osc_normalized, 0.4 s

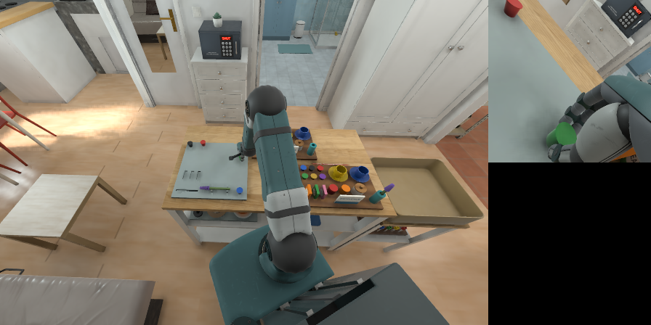R 609 -107 842, 4 -1 -100, 97 -22 4, 23, tips 16 27 124, 21 66 125, 4 63 126. Base. Head -24 53. Camera 8 143 1644, 55 -24 -80, -40 -91 0

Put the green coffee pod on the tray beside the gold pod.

[0.135, -0.170, 0.266, -0.009, 0.000, -0.046, 0.83, 0.000, 0.000, 0.000, 0.000, 0.000, 0.000, 0.000, 0.000, 0.000, 0.000, 0.000, 0.000, 0.000, 0.000]
